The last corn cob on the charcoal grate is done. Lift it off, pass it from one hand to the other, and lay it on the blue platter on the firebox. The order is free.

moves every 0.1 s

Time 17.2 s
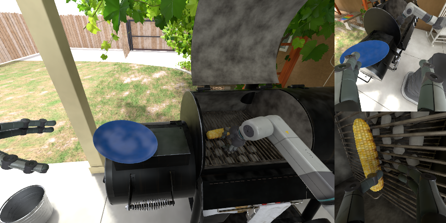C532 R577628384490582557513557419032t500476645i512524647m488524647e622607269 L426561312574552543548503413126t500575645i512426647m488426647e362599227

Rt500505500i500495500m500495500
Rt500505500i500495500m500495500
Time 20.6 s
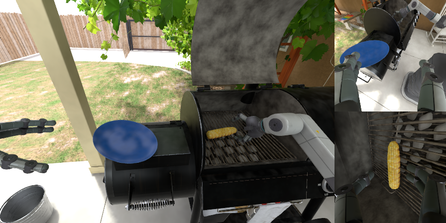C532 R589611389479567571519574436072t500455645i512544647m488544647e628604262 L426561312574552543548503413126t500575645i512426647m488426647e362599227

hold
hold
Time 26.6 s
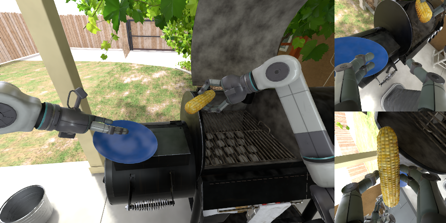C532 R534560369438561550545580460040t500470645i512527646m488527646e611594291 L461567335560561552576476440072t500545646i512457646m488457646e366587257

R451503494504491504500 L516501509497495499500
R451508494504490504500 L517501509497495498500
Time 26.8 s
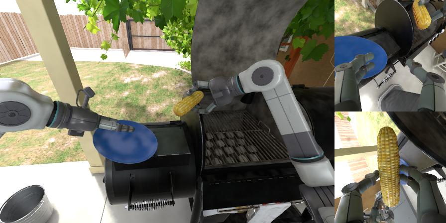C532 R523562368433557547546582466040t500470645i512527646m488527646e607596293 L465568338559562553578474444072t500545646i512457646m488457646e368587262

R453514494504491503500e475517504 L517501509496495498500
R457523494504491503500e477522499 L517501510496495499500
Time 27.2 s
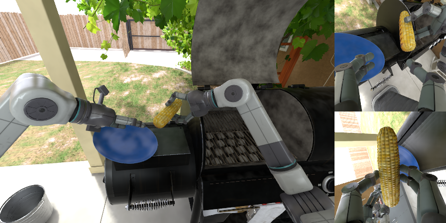C532 R504573366425552541547585476040t500470645i512527646m488527646e598604293 L472569342555564553582468452072t500545646i512457646m488457646e375587270

R474532495501498501500 L516501509497495499500
R479528495 L513500507498496499500
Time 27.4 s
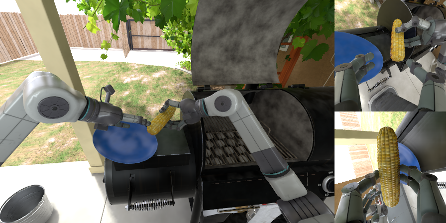C532 R498580365425552540547585477040t500470645i512527646m488527646e596608291 L475570345554565554583467456072t500545646i512457646m488457646e377586274

R485521496 L510500504498497499500
R492510497 L505499502
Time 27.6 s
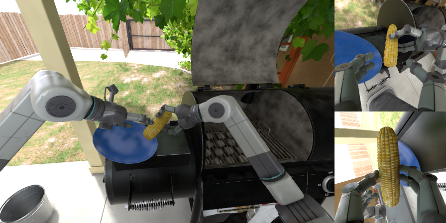C532 R495584365425552540547585477040t500470645i512527646m488527646e595610290 L477570346554565554584466458072t500545646i512457646m488457646e379586276

hold
hold
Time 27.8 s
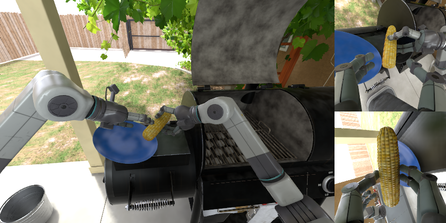C532 R495585365425552541546586477040t500470645i512527646m488527647e594611289 L477570346554565554584466458072t500545646i512457646m488457646e380586276

Rt500524492i500479493m500479493
hold
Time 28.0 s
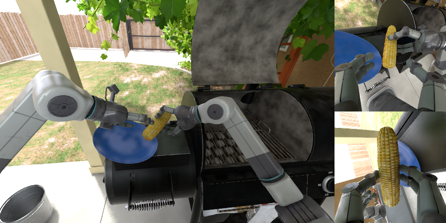C532 R495585365425552541547586477040t500470645i512527646m488527646e594611290 L477570346554565554584466458072t500545646i512457646m488457646e380586276

hold
L500498498
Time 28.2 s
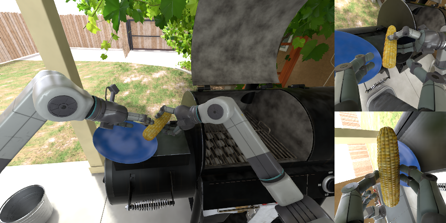C532 R495585365425552541547586477040t500470645i512527646m488527646e594611290 L477570346554565554584466458072t500545646i512457646m488457646e380586276

hold
L500498498
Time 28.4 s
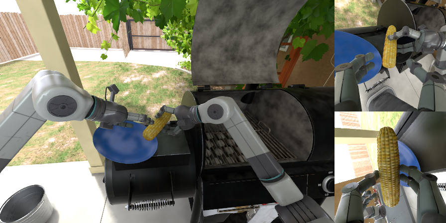C532 R495585365425552541547586477040t500470645i512527646m488527646e594611290 L477570346554565554584466458072t500545646i512457646m488457646e380586276

L500498498
hold
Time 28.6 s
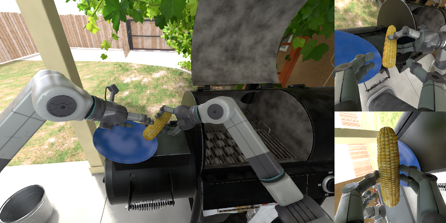C532 R495585365425552541547586477040t500470645i512527646m488527646e594611290 L477570345554565554584466458072t500545646i512457646m488457646e380586276

hold
L507506506501501500500t500496499i500505500m500505500
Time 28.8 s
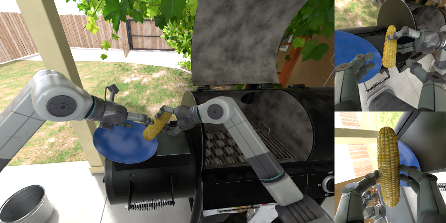C532 R495585365425552541547586477040t500470645i512527646m488527646e594611290 L477570346554565554584466458072t500545646i512457646m488457646e380586276

L514515514
L519522520501502500500t500495500i500505500m500505500
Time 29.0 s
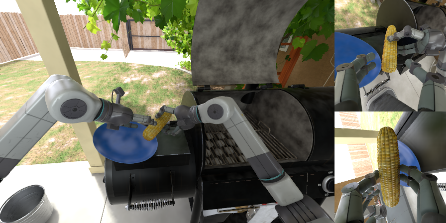C532 R495585365425552541547585477040t500470645i512527646m488527646e594611290 L481574350554565554583466457065t500542645i512460646m488460646e382588277

L522524523t500499500i500501500m500501500
L520522521501501499500t500493500i500505500m500505500
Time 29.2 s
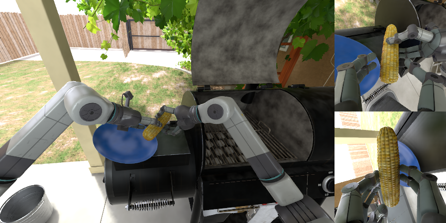C532 R495585365425552541547585477040t500470645i512527646m488527646e594611289 L486580355555565553583466455063t500541645i512461646m488461646e385590279

L516518516t500498500i500502500m500502500
L511512510501500500500t500495500i500505500m500505500
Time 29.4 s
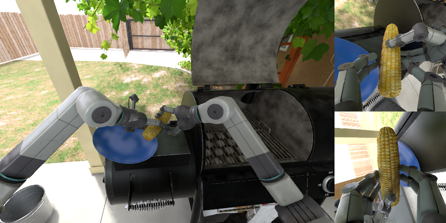C532 R495585365425552541547586477040t500470645i512527646m488527646e594611289 L489584358556564553582466455057t500538645i512463647m488463647e388592280

L508508506t500495500i500505500m500505500
L504504503i500505500m500505500
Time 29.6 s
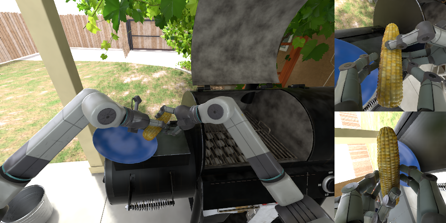C532 R495585365425552541547586477040t500470645i512527646m488527646e594611289 L490586360555564553583466455051t500535645i512466647m488466647e390592281

Lt500495499
Lt500486497i500511498m500511498
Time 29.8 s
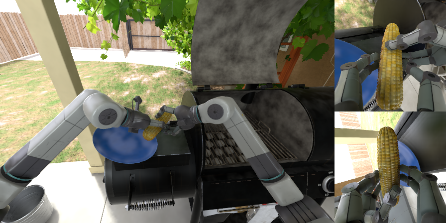C532 R495585365425552541546586477040t500470645i512527646m488527646e594611289 L490586360555564553583466455047t500533645i512468647m488468647e390593281

Lt500484497i500512498m500512498
L500498499t500479494i500515496m500515496
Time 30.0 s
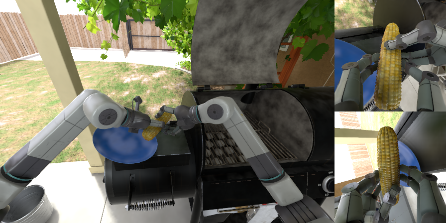C532 R495585365425552541546586477040t500470645i512527646m488527646e594611289 L491586360555564553582466455040t500529645i512472646m488473646e390593281

Lt500477492i500517495m500516495
Lt500474491i500520495m500519495
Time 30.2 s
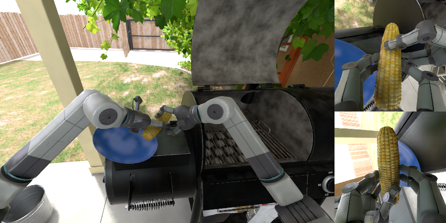C532 R495585365425552541546586477040t500470645i512527646m488527646e594611289 L491586360555564553582466455039t500529645i512472646m488473646e390593281

hold
hold
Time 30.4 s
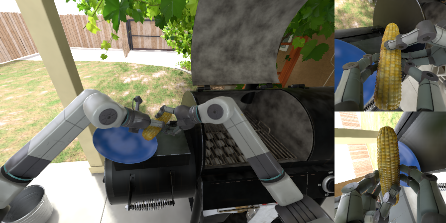C532 R495585365425552541546586477040t500470645i512527646m488527646e594611289 L491586360555564553582466455039t500529645i512473646m488473646e390593281

R500499498t500512497i500489497m500489497
Rt500501500i500499500m500499500
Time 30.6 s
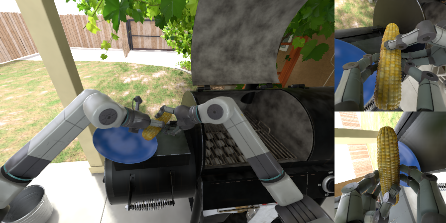C532 R495585365425552541546586477040t500470645i512527646m488527647e594611289 L491586360555564553583466455039t500529645i512473646m488473646e390593281

Rt500499500i500501500m500501500
Rt500499500i500502500m500502500
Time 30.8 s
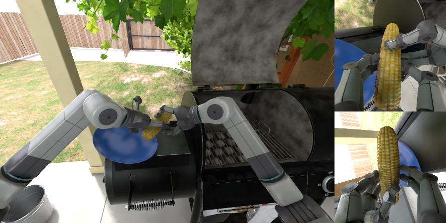C532 R495585365425552541546586477044t500468645i512529647m488529647e594611289 L490586360555564553583466455039t500528645i512472646m488473646e390593281

Rt500499500i500502500m500502500
hold
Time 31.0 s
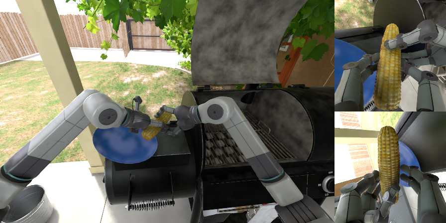C532 R495585365425552541546586477045t500467645i512530647m488530647e594611289 L490586360555564553583466455039t500528645i512472646m488473646e390593281

Rt500496500i500505500m500505500
Rt500496500
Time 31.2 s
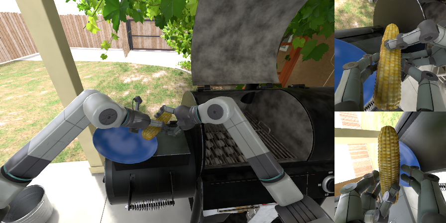C532 R495585365425552541546586477049t500466645i512532647m488532647e594611289 L490586360555564553583466455039t500528645i512472646m488473646e390593281

hold
Rt500499500
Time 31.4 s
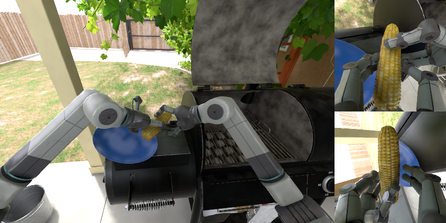C532 R495585365425552541546586477053t500464645i512534647m488534647e594611289 L490586360555564553583466455039t500528645i512472646m488473646e390593281

R503496497t500499500i500502500m500502500 L500498498
R509492494m500502500
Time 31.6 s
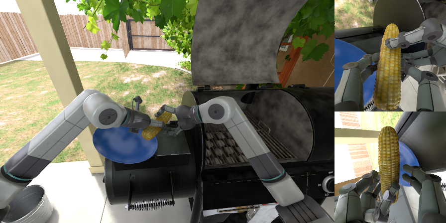C532 R496584364425552541546586477054t500464645i512535647m488535647e595611289 L491586360555564553583466455039t500528645i512472646m488473646e390593281

R517487491t500495500i500506500m500506500
R526481487t500490500i500511500m500511500e513497495
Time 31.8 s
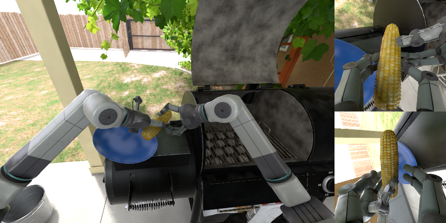C532 R501581362425552541546586477059t500461645i512538647m488538647e597610288 L490586360555564553583466455039t500528645i512472646m488473646e390593281

R532477487t500486500i500514500m500514500 L497499499500499501500
R536475489 L491500501501497503500
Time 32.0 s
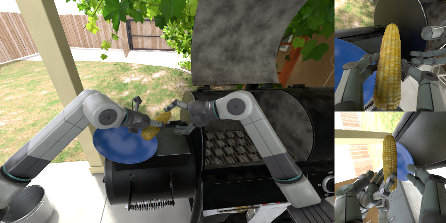C532 R508576359425552541546586477077t500453645i512546647m488546647e601609287 L489586360554564554583467456039t500528645i512472646m488473646e390593281

R538475492 L483502504501494505500
R538475496 L475504506501491508500
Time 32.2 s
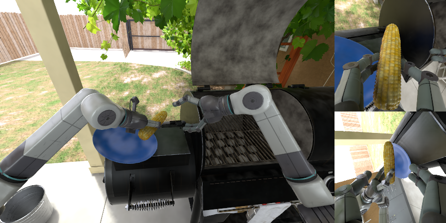C532 R517571358425552541546586477083t500449645i512550647m488549647e606607286 L485588362548566557587471460039t500528645i512472646m488473646e388591281

R533477498 L468506508502489510500
R526482498e508494499 L464506509502487511500e491493497
